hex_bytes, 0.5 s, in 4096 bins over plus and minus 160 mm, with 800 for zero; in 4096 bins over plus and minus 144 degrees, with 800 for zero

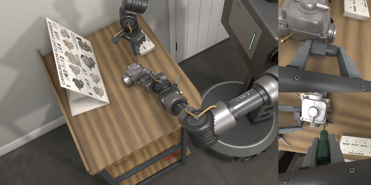R -142 1021 813, 0 100 0, -78 0 63, 18. L -97 1156 741, -40 58 72, 87 0 49, 50. Base. Camera 1989, -10 86 49, 99 12 0

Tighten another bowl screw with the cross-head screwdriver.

81F83E7F88038034AEED5800800800800800800A0B800800800
